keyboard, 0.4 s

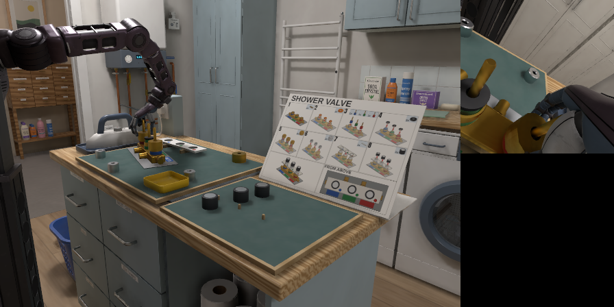R -339 285 1336, 1 100 0, -94 0 -34, 44, tips 11 11 104, 20 67 105, 6 68 105, -8 36 47, -18 35 43. Base. Camera 372, 0 27 96, 100 0 0

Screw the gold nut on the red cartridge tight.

> e21 x15 thumb 1 -1 1 index 0 1 1
